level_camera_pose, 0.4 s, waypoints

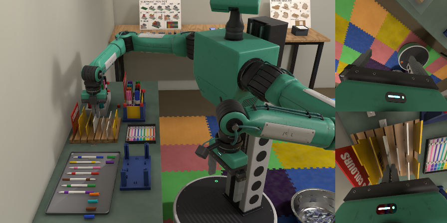R -336 750 1345, 0 100 0, 100 0 4, 3. L 156 600 690, 0 100 0, -44 0 90, 110. Base. Camera 850, 0 48 88, 100 0 0
R416688586500600500600500504003 L539650423500600500456500590110 B500500500

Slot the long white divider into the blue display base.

R437675553500600500600500504000 L539650422
